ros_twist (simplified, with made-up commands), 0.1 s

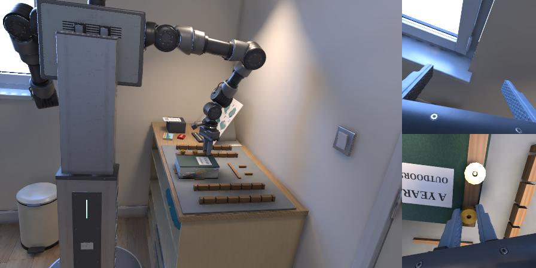R 134 -511 91, 0 0 -100, 92 38 0, 23. L 585 342 434, 85 20 -49, 24 -97 2, 110. Base. Camera -1185 -175 652, 92 -21 -33, -18 -98 12

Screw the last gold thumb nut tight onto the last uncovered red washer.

right_twist: {linear: {x: 0.000, y: 0.000, z: 0.000}, angular: {x: 0.00, y: -0.01, z: 0.30}}
right_gripper: {position: 0.038}
left_twist: {linear: {x: 0.000, y: 0.000, z: 0.000}, angular: {x: 0.00, y: 0.00, z: 0.00}}
left_gripper: {position: 0.110}
cmd_vel: {linear: {x: 0.000, y: 0.000}, angular: {z: 0.00}}
